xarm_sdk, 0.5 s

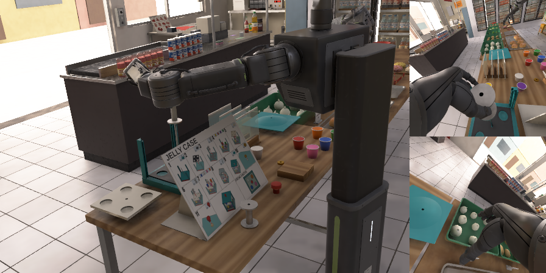R 571 -581 293, -1 0 -100, 100 0 -1, 81, tips 13 -10 103, 18 89 104, 3 90 105, -11 90 102, -24 88 86. L 520 277 327, -31 -33 -89, -71 70 -1, 35, tips 13 -7 105, 13 -72 105, 5 -38 53, -9 -36 47, -18 -35 43. Base. Camera -721 1066 763, 74 -56 -37, -62 -78 -8
right.set_servo_cartesian([571.3, -580.7, 292.9, -179.6, -0.1, 90.1])
right.set_gripper_position(850)
right.move_thumb(12.6, -10.4, 103.3)
right.move_index(17.7, 89.0, 104.3)
right.move_middle(3.3, 89.6, 105.3)
right.move_ring(-10.5, 89.9, 102.2)
right.move_little(-23.7, 87.9, 85.7)
left.set_servo_cartesian([519.9, 276.8, 327.1, -179.6, -26.9, -134.9])
left.set_gripper_position(374)
left.move_thumb(13.4, -7.2, 104.6)
left.move_index(12.6, -72.5, 105.4)
left.move_middle(5.2, -38.2, 52.9)
left.move_ring(-8.6, -35.8, 46.6)
left.move_little(-18.2, -35.0, 42.6)
base.move(0.0, 0.0, 0.0)

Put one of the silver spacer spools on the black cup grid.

right.set_servo_cartesian([571.2, -580.8, 293.0, -179.6, -0.1, 90.0])
left.set_servo_cartesian([519.6, 276.9, 317.2, -179.6, -26.9, -134.9])
left.set_gripper_position(213)
left.move_thumb(14.6, -17.2, 104.5)
left.move_index(13.8, -61.7, 105.5)
left.move_middle(5.2, -38.2, 52.8)
left.move_ring(-8.7, -36.1, 46.3)
left.move_little(-17.8, -35.0, 42.6)
base.move(-0.2, 0.2, 0.0)
